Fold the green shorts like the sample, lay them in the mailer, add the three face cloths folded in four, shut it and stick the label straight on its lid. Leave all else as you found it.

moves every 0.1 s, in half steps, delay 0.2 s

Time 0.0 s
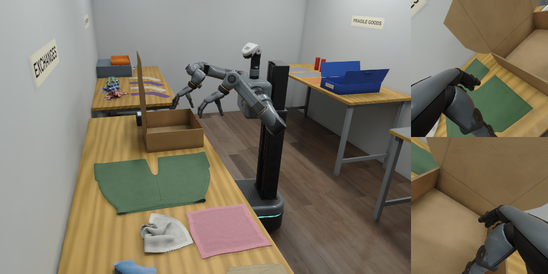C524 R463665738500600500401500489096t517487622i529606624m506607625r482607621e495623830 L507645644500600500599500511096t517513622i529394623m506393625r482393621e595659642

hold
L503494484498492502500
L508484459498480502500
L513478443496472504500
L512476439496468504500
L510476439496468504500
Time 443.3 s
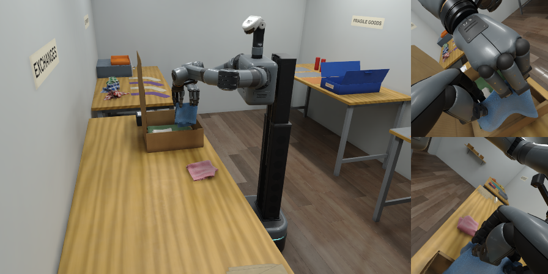C524 R484645693504599484525484405003t514531623i524548624m506552625r487549621e506629801 L462645688501600496525496403004t517464624i524444625m506444625r487451621e522585597

R489522553496500498500 L489520551496500500500
R490542545494502499500 L488540543496500500500i498523490
R490552539494502497500 L487552537496500500500
R489554537492500497500 L489554533496500500500
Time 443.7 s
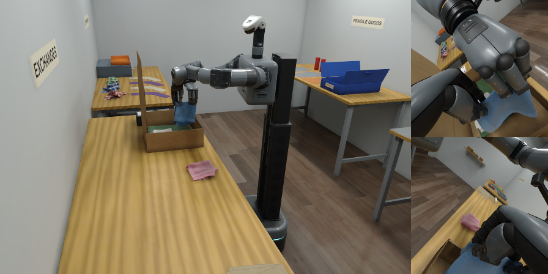C524 R482650705505598480525480405003t514531623i524548624m506552626r487549621e515630809 L460650699502600493525493404004t517465624i524444625m506444625r487451621e514587605

R491554537492500497500 L489554533496500498500t505463482m500513494e471518537
R491554537492500497500 L489552533496500498500i498523489r500501500
R493550529492502499500 L490548527496500500500
R496546518492502499500 L495544514496500500500
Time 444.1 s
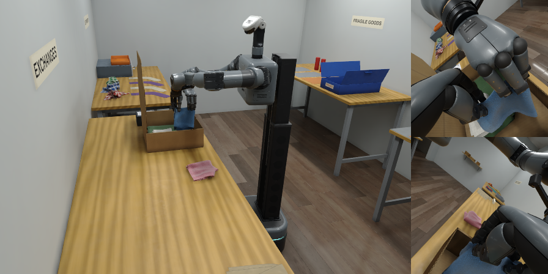C524 R480662713507596474525473407002t513531623i524548624m506553626r487549621e524634814 L458662707503599490525490404004t517465624i524444626m506445625r487452621e507592613

R497544510492500497500 L497542506496500500500
R499542506492500497500 L496540504496500500500
R500528504 L498528502496500500500
R500512504 L498512500
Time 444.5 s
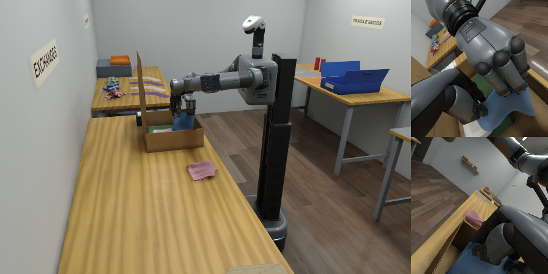C524 R479671715509594467524466409002t513531623i524548624m506553626r487549621e529638814 L458671710504599487525487404004t517465624i524445625m506445625r487452621e504596618

hold
hold
hold
R500500498
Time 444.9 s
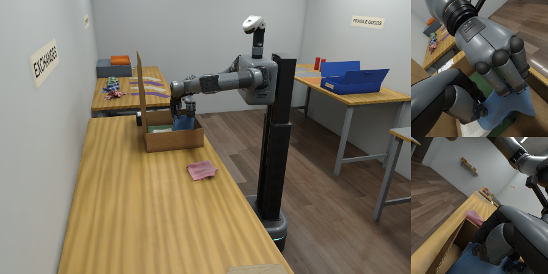C524 R479673716509594467524466409002t513531623i524548624m506553626r487549621e529639814 L458673711504599486525486404004t517465624i524445625m506445625r487452621e504597618

hold
hold
R500510502498502500500 L498508498498500500500
R498522502496502498500 L496520500496500498500
R498528504496500498500 L496526502496500498500
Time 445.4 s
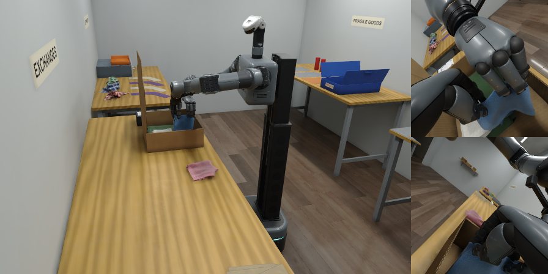C524 R479674716508594466524465409002t513531623i524548624m506553626r487549621e530639814 L458673711504599486525486404004t517465624i524445625m506445625r487452621e504597619

R499526506496500498500 L496526504496500498500
R495520514 L495518511494500499500e488502525
R494514523498500498500 L492512521494500499500e487498531
R495510529496500498500 L490508527494500501500
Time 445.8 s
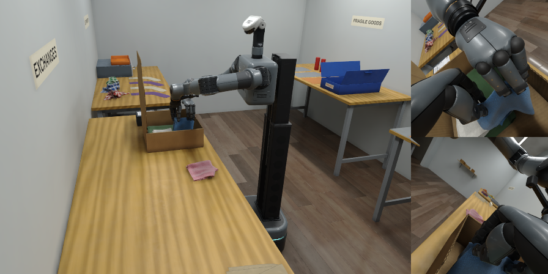C524 R479679718509593464524462410002t513532623i524548624m506553626r487549621e532641813 L457679712505598483525482405004t517465624i524445625m506445625r487452621e502599623

R493510529 L490508527492500499500
R492510527498502500500 L490508525492500499500
R492512527498502498500 L490510525
R493516529 L490514525496500500500
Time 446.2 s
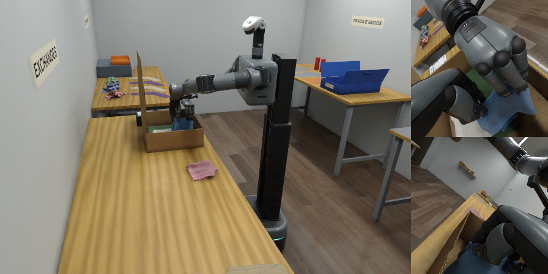C524 R477681724510592461523460411002t513532623i524548624m506553626r487549621e534641815 L456681719506597478525477406004t517465624i524445625m506445625r487452621e499600631

R492520527502500500500 L490518525
R492522527 L490520525498500500500
R493522529504500500500e502492504 L490520525498500498500
R495522529e502492504 L490520525496500498500
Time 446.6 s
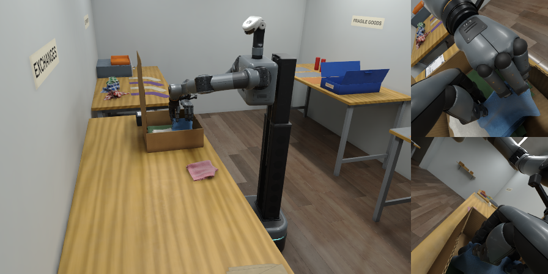C524 R475685730510592461523460411002t513532623i524548624m506553626r487549621e535642815 L454684725506597476525475406004t517465624i524445625m506445625r487452621e497603639

R492522527e502496504 L490520525
R494524527502500502500 L492522525
R494522527504500502500 L492522523498500500500
R494522525506502499500 L492522521
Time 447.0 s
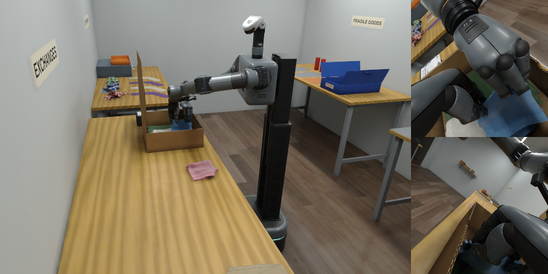C524 R474689736509592462524461411002t513532623i524548624m506553626r487549621e536640816 L452689731507596474525473407004t517465624i524445625m506445625r487452621e497606647

R494524523508502501500 L492520521
R494524523508500501500 L492520521
R494524523508500501500 L490522521
R494524523506500501500 L490522519
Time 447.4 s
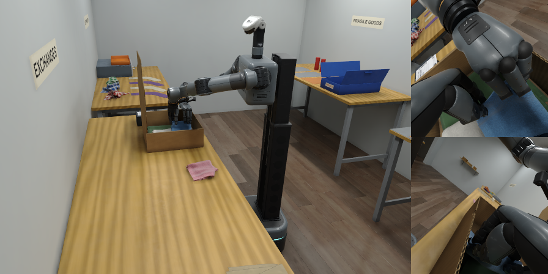C524 R473694741509594467524466409002t513532623i524548624m506553626r487549621e536640817 L451694736507596473525472407004t517465624i524445625m506445625r487452621e498610655

R494524523506500501500 L492522519
R494524523508500501500 L492522519
R496522520508500501500 L492520519
R497514512506502501500 L495512511
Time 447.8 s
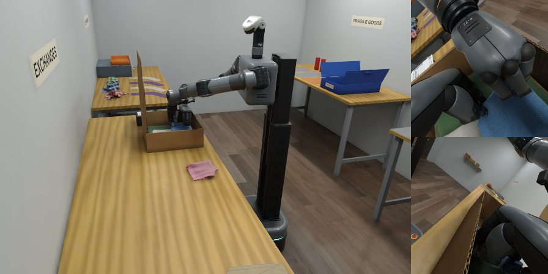C524 R471699746507595471525470408002t513531623i524548624m506553626r487549621e536640816 L450699741508596474525473407004t517465624i524445625m506445625r487452621e499615663

hold
hold
hold
hold
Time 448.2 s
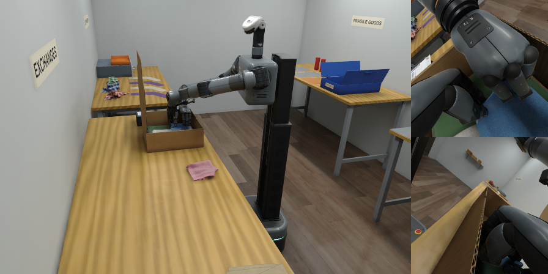C524 R471700748507596473524472407002t513531623i524548624m506553626r487549621e536640817 L449700743507596474525473407004t517465624i524445625m506445625r487452621e500616665

hold
hold
hold
hold
R500506504508500501500t507532487i499484492m500489494r500497498 L496506500t504466484i498519491m500510495r500498500
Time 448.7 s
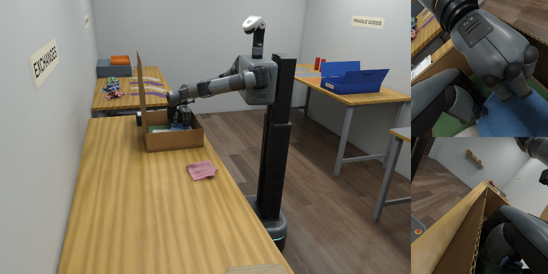C524 R471700748507596473524472407002t513531623i524548624m506553626r487549621e536640817 L449700743507596474525473407004t517465624i524445625m506445625r487452621e500616665

R499512508514500503500t505518494i500498498m500499497r499506500 L495510507502500502500t502482493i500507496m500501498r499492500
R499510506510500503500t504500500i501514501m500510499r499515500 L496508504t500502499i501491500m500490500r498483500
Rt503494501i502519501m500514499 Lt500509500i501487500m500488500r499486500
Rt503492501i502517500m500513499r499510499 Lt500511500i501488500m500489500r499492499
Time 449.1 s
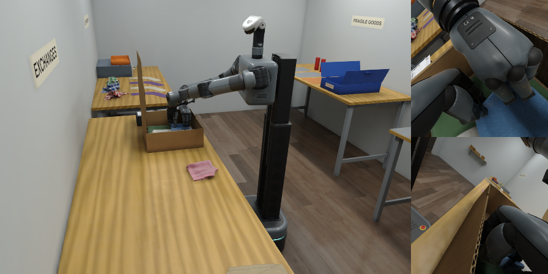C524 R470702750505598479525478406006t514533623i524553624m506557625r487556621e535639817 L449702744507596475525474407007t517465624i525442625m506441625r487444621e501617667

Rm500508500r499507500 Lt500510500r499494500
Ri500503500m500502500 Lt500503500i500499500m500498500
Rt500499500 Lm500501500
R500498498t500501500i500499500
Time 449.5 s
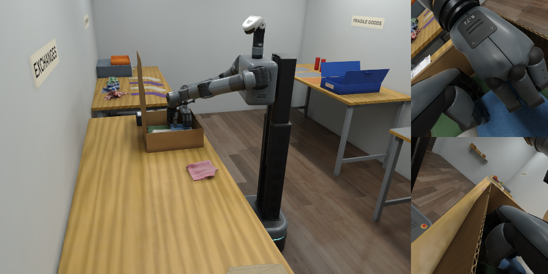C524 R470702749505598479525479406028t517525624i526569625m506569625r486568621e535639817 L449702744506596475525474407029t517476624i526430625m506430625r486433621e501617667

Rt500501500 L502500498t500499500
hold
R502500498
hold
hold
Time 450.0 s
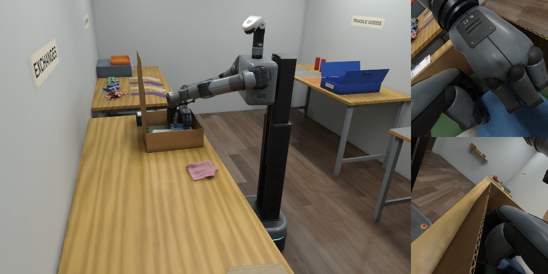C524 R470702749505598479525479405026t517526624i525568625m506568624r485569621e535639817 L449702744506597475525474407026t517475624i525432625m506432625r486432621e501617666

R500500500
R500496502502500500500 L500496502
R499490506504500500500 L499492506502500500500
R497486508504500502500 L497488510
R497486508504500502500 L497486512502500500500
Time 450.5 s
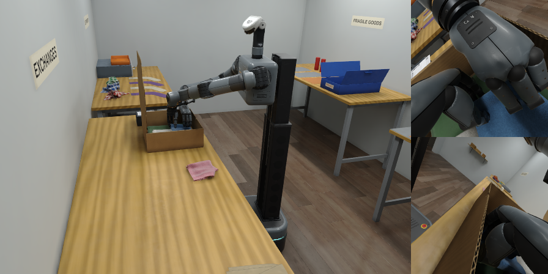C524 R470702749505598480525480405026t517526624i525568625m506568624r485569621e535639817 L449701744506597475525474407026t517475624i525432625m506432625r486432621e501617667

R499478508504500502500 L497478510504500502500e496484496
R499462506504500502500 L498464504508500503500e486476477
R498452504504500500500 L498452500508500503500
R498450502504500500500 L498450500508500501500
